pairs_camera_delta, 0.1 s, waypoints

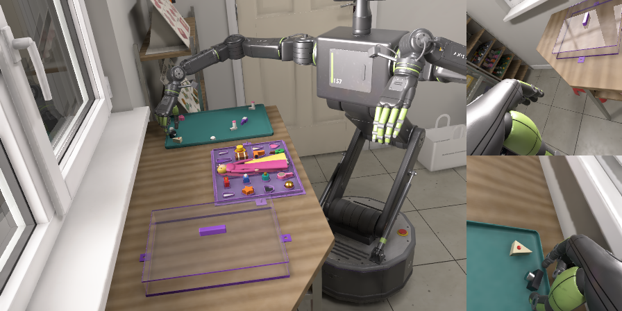R -250 -106 1717, 11 86 50, -50 48 -72, 26, tips 15 18 124, 15 76 125, 6 43 74, -10 40 66, -22 39 59. L 400 -69 1095, 11 86 49, 65 -44 62, 96, tips 15 12 123, 21 -106 124, 4 -106 125, -13 -107 122, -28 -104 102. Base. Camera 762, -11 -86 -49

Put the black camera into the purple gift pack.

R: position x=+1 y=+4 z=+2 rotation rx=+0.0 ry=+0.1 rz=+0.1 grip=-5 thumb thumb_x=+1 thumb_y=+5 thumb_z=+0 index index_x=+1 index_y=-5 index_z=+0 middle middle_x=+0 middle_y=+0 middle_z=+0 ring ring_x=+0 ring_y=+0 ring_z=+0 little little_x=+0 little_y=+0 little_z=+0 | L: position x=+0 y=+0 z=+0 rotation rx=+0.0 ry=-0.1 rz=+0.1
